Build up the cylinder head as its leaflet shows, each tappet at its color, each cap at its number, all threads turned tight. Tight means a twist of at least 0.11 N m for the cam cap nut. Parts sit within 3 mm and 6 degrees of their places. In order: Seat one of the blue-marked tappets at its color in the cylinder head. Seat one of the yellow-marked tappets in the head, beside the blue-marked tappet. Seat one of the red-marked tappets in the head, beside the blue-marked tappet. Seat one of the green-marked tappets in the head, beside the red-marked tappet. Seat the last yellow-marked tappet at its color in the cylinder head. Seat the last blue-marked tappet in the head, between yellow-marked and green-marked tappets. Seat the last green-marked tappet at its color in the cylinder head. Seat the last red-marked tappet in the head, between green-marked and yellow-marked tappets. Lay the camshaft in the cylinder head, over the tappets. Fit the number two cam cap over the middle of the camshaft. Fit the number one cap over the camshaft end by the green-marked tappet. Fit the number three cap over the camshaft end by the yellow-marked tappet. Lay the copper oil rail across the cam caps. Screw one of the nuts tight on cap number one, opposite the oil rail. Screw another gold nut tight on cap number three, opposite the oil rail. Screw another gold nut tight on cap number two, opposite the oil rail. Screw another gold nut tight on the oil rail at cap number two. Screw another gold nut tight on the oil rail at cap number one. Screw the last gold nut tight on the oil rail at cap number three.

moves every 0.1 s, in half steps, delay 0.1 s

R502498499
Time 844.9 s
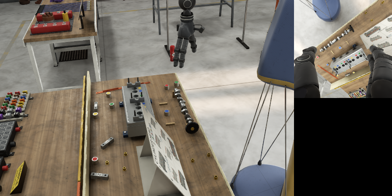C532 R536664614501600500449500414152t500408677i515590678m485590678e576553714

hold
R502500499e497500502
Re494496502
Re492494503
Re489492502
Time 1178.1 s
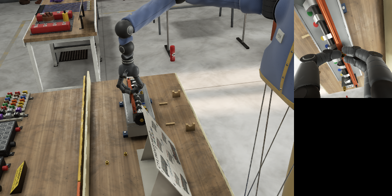C532 R462721630500600500406500535002t500485659i515506658m485513661e535608704

R503498498
hold
Ri500499500
R505498497501486502500t500503499m500495498e496488498
R507498496501464502500t500499500i500501500m500500501e494472494
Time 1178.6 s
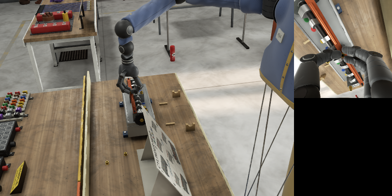C532 R462721630500600500409500542002t500485659i515506658m485513661e535609704

R507498496500440500500t500498500i500502500m500502500e495474496
R507498496500418500500t500496500i500504500m500503500e496482498
R509498499500406500500i500508501m500504500
R506492498500402500500m500503500
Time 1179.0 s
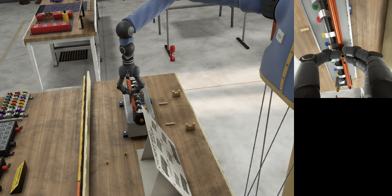C532 R463722630500600500400500502005t500483659i515507658m485515661e535604704

R510498501502404499500i500505501m500501499e498488497
R509496499502404499500i500503501e498486497
R506494501500402500500t500501500i500502501e500488500
R506494501500402500500i500502501
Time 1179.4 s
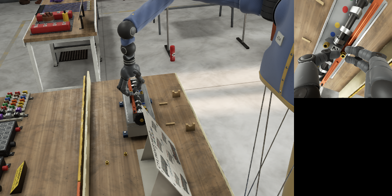C532 R464722630500600500424500435011t500481659i515514659m485517660e535601704

R507498503500404500500
R508502505502404499500e499492498
R503496505502404499500e498484497
R502494503500404500500
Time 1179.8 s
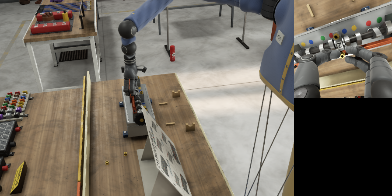C532 R465722631500600500487500401011t500482659i515516660m485517660e535598704

R503496505500404500500
R502496506500404500500e498486497
R499496506500408500500
R497496502501412502500
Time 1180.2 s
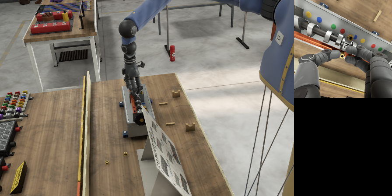C532 R465722633500600500556500417011t500482659i515516660m485517660e535595704

R498498501503412501500
R498496501502410499500
R496496501500406500500
R496496501500404500500
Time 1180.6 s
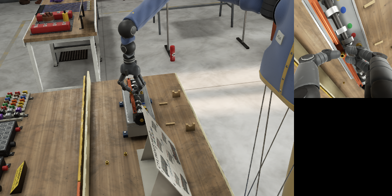C532 R464722633500600500595500470011t500482659i515516660m485517660e535592703

R496496498500404500500
R496496498500404500500e490484488
R495496496501404502500
R496496493501404502500
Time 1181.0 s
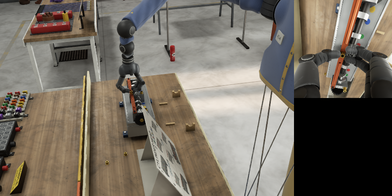C532 R462722634500600500591500541011t500482659i515516660m485517660e534589702

R498498494500404500500e490486485
R498496494500404500500
R497496492500402500500
R502496492502400499500e488480482
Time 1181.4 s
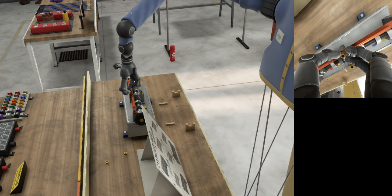C532 R461722633500600500541500591011t500482659i515516660m485517660e532585699

R502496492500400500500
R503496491500400500500
R503496493501426502500
R502496496501466502500e493492490
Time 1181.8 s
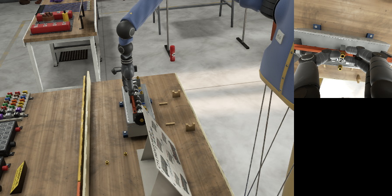C532 R461722631500600500468500595011t500482659i515516660m485517660e530580696

R503496498500492500500
hold
Rt500501500i500499500m500499500
R503498498500502500500t500505500i500495500m500495500
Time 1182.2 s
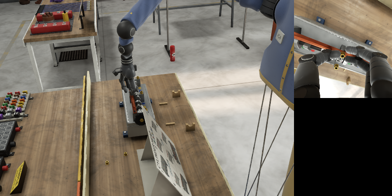C532 R461722631500600500454500589011t500482659i515516660m485517660e530579695

R503498498500506500500t500505500e501518504
R502496499500512500500t500505500i500495500m500495500e500522507
R503496501500516500500t500499499i500495500m500499499
R501498502500526500500t500500499i500501500
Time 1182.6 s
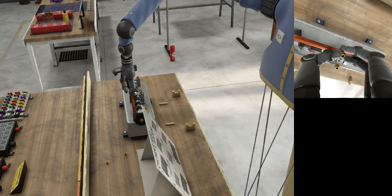C532 R461721631500600500459500591004t500486660i515511660m485514661e530581696

R501498502500538500500t500504497i500499499m500497498
R502496503500558500500t500507496i500498498m500495498
R503496505501580502500t500508495i500495497m500494497
R504498507501594502500e508524512
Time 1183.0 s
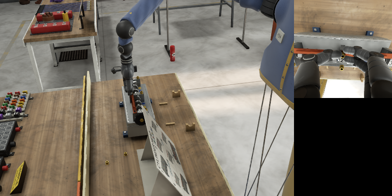C532 R461722632500600500494500600003t500486659i515508659m485514660e531583697

R506498506500598500500m500493497e507522510
R508496505500600500500t500508496i500499500e508524512
R509498503500600500500e506524513
R509498503500598500500e506524513
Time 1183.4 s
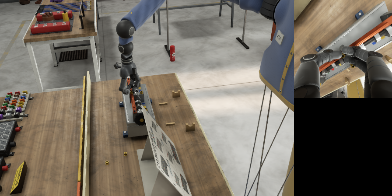C532 R461722633500600500563500578001t500486659i515505657m485514660e532588700

R511498502500598500500e507522510
R512498500500596500500e507522510
R513498498500594500500e505522508
R512498497500594500500e504520507
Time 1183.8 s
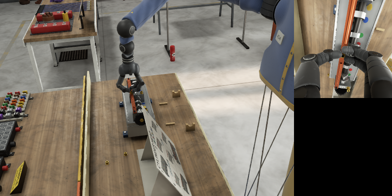C532 R462721634500600500599500516001t500486660i515505657m485514661e534592703

R511498495500594500500e504522507
R511498495500594500500e502520503
R512500492500594500500e499518503
R511498491500594500500e499520503
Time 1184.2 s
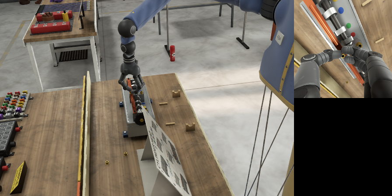C532 R464722634500600500585500448001t500486659i515505657m485514661e536595705

R508500490500594500500e500518500
R508500490500594500500e500520500
R507498488500596500500e500520500
R504498488500596500500e496518498
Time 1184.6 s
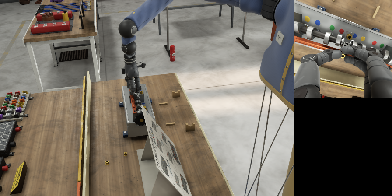C532 R465722632500600500530500405001t500486659i515505657m485514660e536598705

R502498489500594500500e496518498
R500498488498592501500e495516496
R500498488498594501500e496518498
R498498489498594501500e494516499
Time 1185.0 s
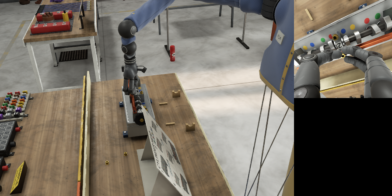C532 R465721631500600500461500408001t500486660i515505657m485514661e536601705

R496500491500594500500e497518495
R496498493500594500500e497520495
R494498494500596500500e498516497
R494498494498598501500e498514497
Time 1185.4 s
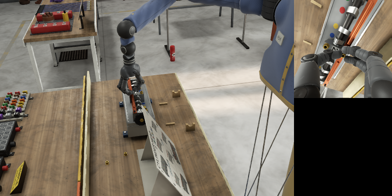C532 R464721630500600500410500456001t500486659i515505657m485514661e535604704

R493498497498598501500e499518498
R494500499500598500500t500508495i500499500m500491496
R494500499501588502500
R497500499501550502500
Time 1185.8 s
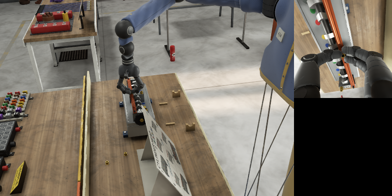C532 R462721630500600500404500528001t500486659i515505657m485514661e535607704

hold
hold
R503500498498478501500m500492497e497482499
R503500498500454500500t500503498m500496499e496470498
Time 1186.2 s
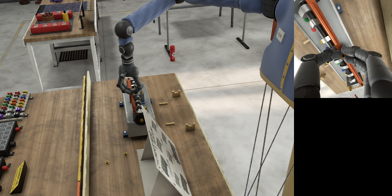C532 R462721630500600500408500540000t500486659i515504657m485514661e535608704

R505498497500428500500t500499500m500500501
R508498497500410500500t500498500i500502500m500502500e500488500
R509498499500402500500t500497500i500504500m500504500e498486501
R510498501500402500500t500496500i500505500m500505500e499486503
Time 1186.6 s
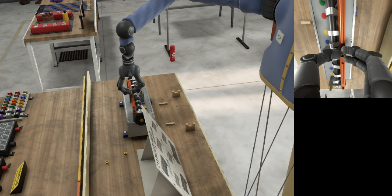C532 R463721630500600500401500485003t500484659i515505657m485515661e534603704

R510498501500402500500m500502500e502494499
R507494500500404500500t500499500i500507502e500488500
R508496502502404499500i500506502m500499499
R507496503502402499500t500501499i500505502
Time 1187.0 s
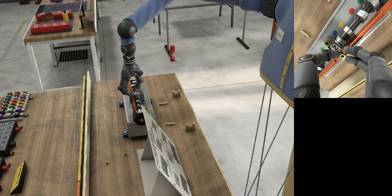C532 R464722630500600500437500423011t500481659i515512658m485518661e535600704

R508498505500404500500i500503501m500499499e502488503
R506498506500404500500i500502501e503486501
R503496505500404500500e499486498
R503496505502404499500
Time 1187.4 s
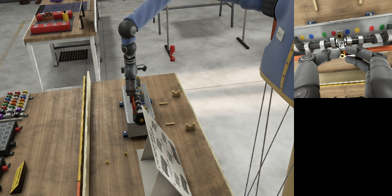C532 R465722631500600500504500400012t500482658i515516660m485517660e535596704

R498492504500404500500
R501498504500404500500e497488495
R501496504501410502500
R499496503501412502500
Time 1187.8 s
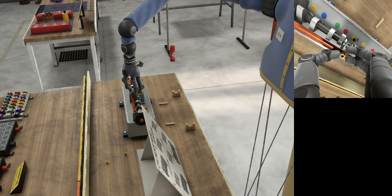C532 R465722633500600500569500427012t500482658i515516660m485517660e535594704

R497496502500412500500
R496496501500408500500
R496498501502406499500
R496498501502404499500
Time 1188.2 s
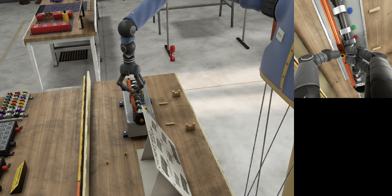C532 R463722634500600500599500487012t500482658i515516660m485517660e535591703

R495496496500404500500
R496496498501404502500e492482488
R495496496501404502500
R497494495500402500500
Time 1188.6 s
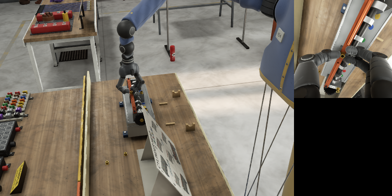C532 R462722634500600500583500555012t500482658i515516660m485517660e533588701

R498496494500402500500
R497496492500402500500e490480485
R500496493502402499500e488476482
R501496490502402499500
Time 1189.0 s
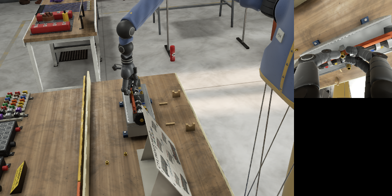C532 R461722632500600500524500597012t500482658i515516660m485517660e531584698

R502496489500400500500
R505496492500406500500e494480487
R504496495500440500500
hold
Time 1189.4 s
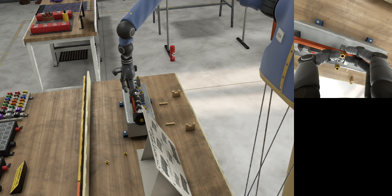C532 R461722631500600500456500590012t500482658i515516660m485517660e529579695

hold
hold
R502498499500504500500t500505500i500495500m500495500
R502496499501506502500e500520507
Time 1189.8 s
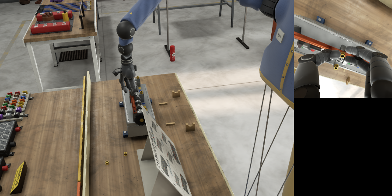C532 R461722631500600500453500588011t500482658i515516660m485517660e529578694

R503496498501508502500i500495500m500495500
R503498501500512500500t500499500i500495500m500499500
R503498501500520500500i500495500
R503498501500534500500t500502498i500499499m500498498
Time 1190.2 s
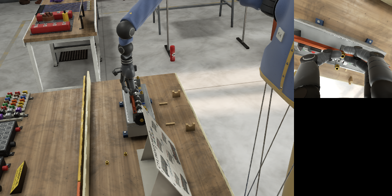C532 R461722631500600500460500592004t500485659i515509660m485513660e529580696

R501498502500560500500t500505497i500500498m500496498
R503496505498586501500t500503499i500501499m500497499
R504496507498598501500t500504499m500496499e510522515
R506498506500598500500t500504498i500499500
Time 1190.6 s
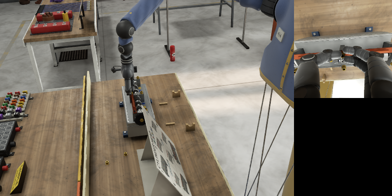C532 R461722632500600499510501599003t500485659i515508658m485513660e531584698

R505498504500596500500t500505497m500495498
R507498503500596500500t500506497
R509498503501596502500i500498500m500494498e507522510
R508498502501596502500i500498499m500493497e505516508
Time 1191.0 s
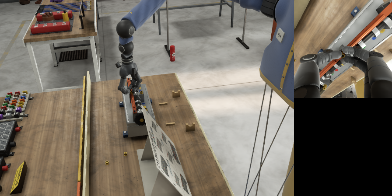C532 R461722633500600499574501567003t500485659i515508658m485513660e533588701

R510498501500596500500t500507496
R511498498500596500500
R511500498500598500500t500508495i500498499m500492496
R509500496500596500500e504516507
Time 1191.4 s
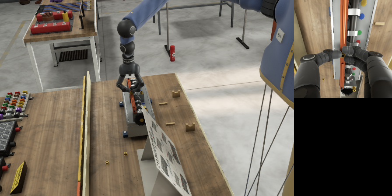C532 R463722634499600500600501501002t500486659i515506658m485513660e534592703

R511498495500596500500e501514502
R510498493500596500500e501518502
R509498492500598500500e499520503
R508498490500596500500e499520503
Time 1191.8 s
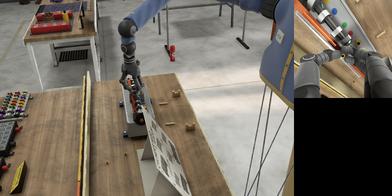C532 R464722633500600500575500434001t500486659i515504657m485514660e536595705

R506500491500596500500e498520501
R505500490500596500500e498520501
R504498488500596500500e496516498
R502498489498596501500e498516497
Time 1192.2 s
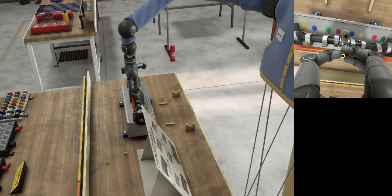C532 R465722632500600500513500401001t500486659i515504657m485514660e536599705

R501500490498596501500e497516499
R500500488500596500500
R498498489500596500500
R496498491498596501500
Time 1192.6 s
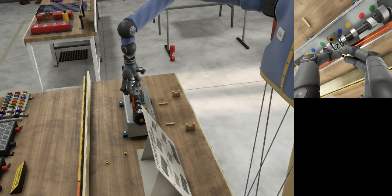C532 R465722631500600500443500418001t500486659i515504657m485514660e535602705

R496498493498596501500e496514498
R496498493500596500500e495512496
R494498494500596500500e497516495
R493498497500596500500e498516497
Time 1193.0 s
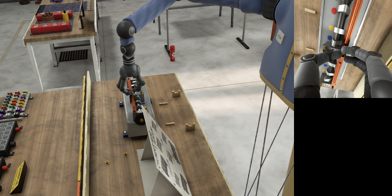C532 R463722630500600500403500476001t500486658i515504657m485514660e535605704

R493498497498596501500
R494498499499584503500
R497498499500548500500
R501498497500516500500
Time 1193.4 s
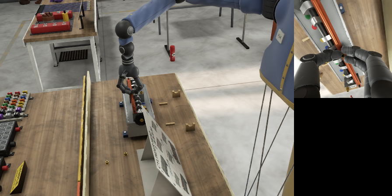C532 R462722630500600500408500539001t500486659i515504657m485514660e535608704

R501498497
hold
R501498497500492500500t500505497m500494498
R502498496500472500500t500501499m500498499e495476496
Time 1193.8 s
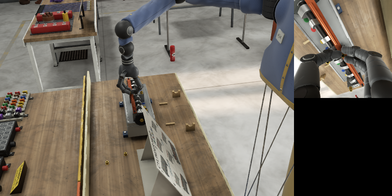C532 R462722630500600500409500541001t500486659i515504657m485514660e535608704

R505498497501450502500t500499500i500501500m500501500
R508496497501426502500t500497500i500503500m500503500e498480497
R508496497500408500500t500496500i500504500m500504500e499482498
R511498498500402500500t500497500i500508501m500503500
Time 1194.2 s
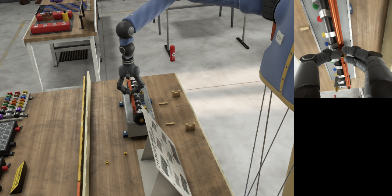C532 R462722630499600500400499500004t500484659i515506657m485515660e534604704

R512500500502402499500t500499500i500508502m500501500
R507494500500404500500e499486498
R508496502500404500500i500504502
R508496502500404500500
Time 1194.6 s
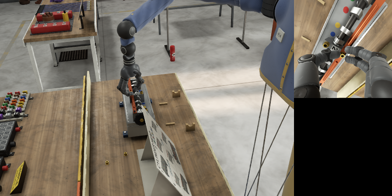C532 R464722630500600500426499433011t500482659i515514659m485517660e535601704

R509500503502404499500i500502501e500490500
R503494505500402500500
R503494505500402500500
R503494505502404499500e498486497
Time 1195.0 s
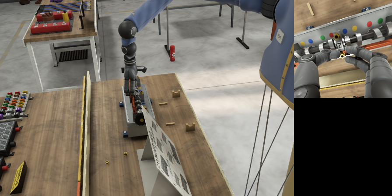C532 R465722631500600499489499401012t500482659i515516660m485517660e535598704

R503498505502404499500
R501496504500404500500e497486495
R498496504500406500500
R498498504501410502500
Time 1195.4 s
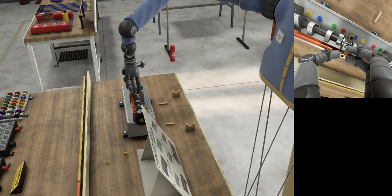C532 R465722633500600500558500418012t500482659i515516660m485517660e535594704

R499498503501414502500
R498496504500412500500
R497496502502408499500
R494496499502404499500
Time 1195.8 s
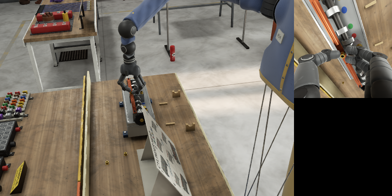C532 R464722634500600500596500472012t500482659i515516660m485517660e535592704

R496496498500402500500
R496496498500404500500e493486490
R496496498501404502500
R497496495501404502500e490482485
